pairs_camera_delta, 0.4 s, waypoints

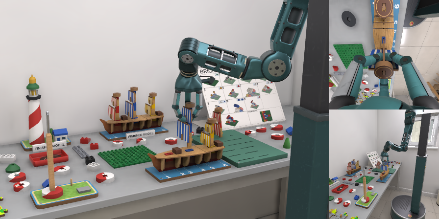R 78 26 1471, -1 97 24, -4 24 -97, 5, tips 0 -10 151, 7 4 151, -13 8 152. Base. Camera 1342, 1 -97 -25

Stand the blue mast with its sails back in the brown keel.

position x=+1 y=+1 z=+1 rotation rx=+0.0 ry=-1.0 rz=-0.2 grip=+1 thumb thumb_x=+0 thumb_y=+14 thumb_z=-8 index index_x=-22 index_y=-11 index_z=-16 middle middle_x=+25 middle_y=-12 middle_z=-17 | base forward=+0 left=+0 turn_left=+0.0
